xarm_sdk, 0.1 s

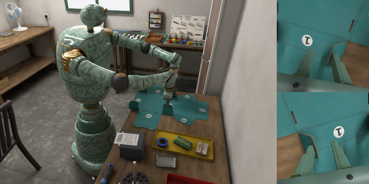R 595 -86 79, 1 27 -96, 3 96 27, 36. L 598 60 80, -1 -29 -96, 4 96 -29, 36. Base. Camera 663 -1121 794, -21 82 -53, 97 24 0
right.set_servo_cartesian([595.1, -86.2, 79.5, 164.1, -0.1, 178.3])
right.set_gripper_position(275)
left.set_servo_cartesian([597.6, 60.3, 80.3, -163.0, 0.1, 177.9])
left.set_gripper_position(277)
base.move(0.0, 0.0, 0.0)

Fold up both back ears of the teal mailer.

right.set_servo_cartesian([596.0, -66.8, 58.3, 158.8, -0.4, 178.2])
left.set_servo_cartesian([597.6, 40.8, 59.6, -157.8, -0.4, 177.9])
left.set_gripper_position(276)
